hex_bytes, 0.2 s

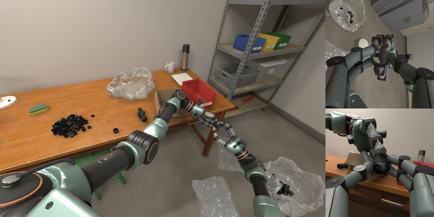R 284 514 459, -58 -36 73, 81 -19 55, 21, tips 0 -19 145, 12 20 147, -12 18 147. L 272 501 473, 83 46 -31, 24 -80 -56, 21, tips 0 21 144, 12 -17 146, -12 -17 146. Head 25 40. Camera 1373, 0 65 76, 100 0 0

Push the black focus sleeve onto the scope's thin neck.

800800800800800800F3E800800800800800800800800800800800800800800800F2880092E8AD80071787E8006FC898800800
